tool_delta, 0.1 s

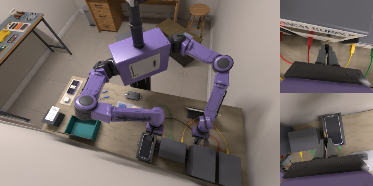R -3 819 100, -11 91 -41, -97 0 26, 12. L 284 960 91, -11 91 -41, -96 1 27, 12. Base. Camera 1851, -9 89 45, 99 10 0

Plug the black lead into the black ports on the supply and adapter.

R500500500500500500488 L503500502500500500488 B500500500
